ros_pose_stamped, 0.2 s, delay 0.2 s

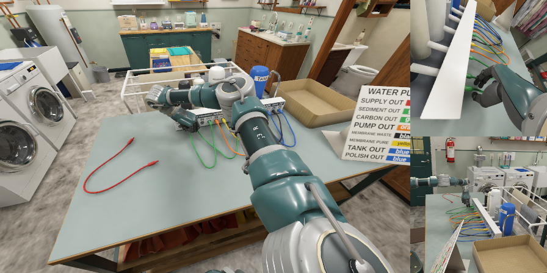R 616 -317 902, 12 -9 -99, -62 -79 0, 17, tips 15 32 124, 24 64 125, 6 64 125, -10 40 65, -21 39 59. Base. Head -36 43. Camera 122 -52 1375, 59 -43 -68, -59 -81 0
pose: {position: {x: 0.6164, y: -0.3168, z: 0.9025}, orientation: {x: 0.942, y: -0.327, z: 0.071, w: 0.025}}
gripper: {position: 0.0171}
thumb: {thumb_x: 0.0153, thumb_y: 0.0317, thumb_z: 0.1237}
index: {index_x: 0.0236, index_y: 0.0639, index_z: 0.1250}
middle: {middle_x: 0.0063, middle_y: 0.0638, middle_z: 0.1245}
ring: {ring_x: -0.0098, ring_y: 0.0401, ring_z: 0.0654}
little: {little_x: -0.0214, little_y: 0.0391, little_z: 0.0594}
base: {forward: 0.0000, left: 0.0000, turn_left: 0.000}
head: {pan: -0.627, tilt: 0.749}

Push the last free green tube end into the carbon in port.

pose: {position: {x: 0.6169, y: -0.3173, z: 0.8926}, orientation: {x: 0.942, y: -0.326, z: 0.073, w: 0.025}}
gripper: {position: 0.0204}
thumb: {thumb_x: 0.0150, thumb_y: 0.0304, thumb_z: 0.1245}
index: {index_x: 0.0238, index_y: 0.0637, index_z: 0.1253}
middle: {middle_x: 0.0063, middle_y: 0.0639, middle_z: 0.1249}
ring: {ring_x: -0.0098, ring_y: 0.0402, ring_z: 0.0658}
little: {little_x: -0.0213, little_y: 0.0392, little_z: 0.0600}
head: {pan: -0.626, tilt: 0.749}
